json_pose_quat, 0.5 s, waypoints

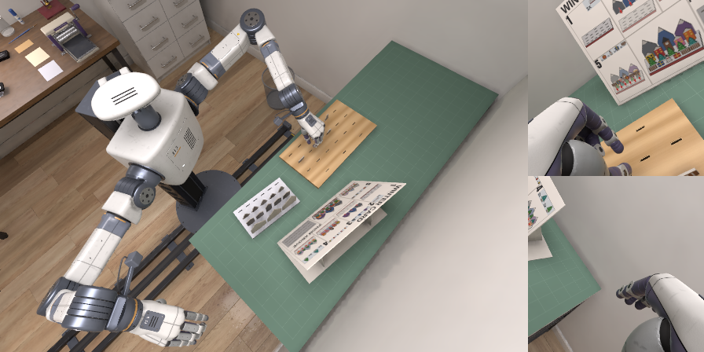R 402 -478 1164, 0 0 -100, 100 0 0, 96, tips 15 -12 123, 21 106 124, 4 106 125, -13 107 122, -28 104 102. L 568 214 927, 11 -6 -99, -92 37 -12, 4, tips 15 -33 124, 16 -60 125, 7 -44 74, -10 -40 66, -22 -40 60. Base. Camera 629 -346 1877, -19 35 -92, 94 32 -8
{"right": {"position": [0.402, -0.478, 1.164], "rotation": [0.000, -0.707, -0.707, -0.001], "gripper": 0.096, "thumb": [0.015, -0.012, 0.123], "index": [0.021, 0.106, 0.124], "middle": [0.004, 0.106, 0.125], "ring": [-0.013, 0.107, 0.122], "little": [-0.028, 0.104, 0.102]}, "left": {"position": [0.568, 0.214, 0.927], "rotation": [0.030, -0.558, 0.827, -0.055], "gripper": 0.004, "thumb": [0.015, -0.033, 0.124], "index": [0.016, -0.060, 0.125], "middle": [0.007, -0.044, 0.074], "ring": [-0.010, -0.040, 0.066], "little": [-0.022, -0.040, 0.060]}, "base": [0.000, 0.000, 0.000]}

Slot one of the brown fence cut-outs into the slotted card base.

{"right": {"rotation": [0.000, -0.707, -0.707, 0.000]}, "left": {"position": [0.594, 0.296, 0.870], "rotation": [0.026, -0.570, 0.820, -0.041], "gripper": 0.003, "index": [0.016, -0.061, 0.125], "middle": [0.007, -0.043, 0.074], "little": [-0.021, -0.040, 0.060]}}
